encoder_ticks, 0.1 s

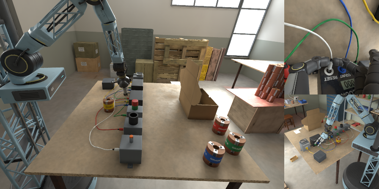R joints 1 44 21 123 -57 2 -15, 624 227 817, 19 27 -94, 8 95 29, 5, tips 0 -17 157, 30 116 164, 0 12 159, -30 115 165. Torso joints 523. Base. Camera 489 -834 1360, 23 86 -46, 97 -23 4
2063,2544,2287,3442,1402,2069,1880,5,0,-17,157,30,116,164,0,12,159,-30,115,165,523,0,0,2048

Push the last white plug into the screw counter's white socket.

2060,2546,2286,3443,1400,2067,1878,0,0,4,144,30,107,169,0,-17,138,-30,107,170,523,0,0,2048
